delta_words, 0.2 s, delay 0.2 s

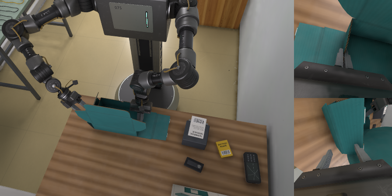R -380 1129 622, 61 72 -33, 72 -68 -15, 70. L -96 1208 592, -11 86 -49, -98 -1 21, 3. Base. Camera 1239, -4 85 52, 100 5 0

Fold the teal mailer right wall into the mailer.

R right 51 down 14 near 8 tipnear 10 cw 10 tipleft 5 open 1 L down 2 tipaway 1 close 3 B500500500
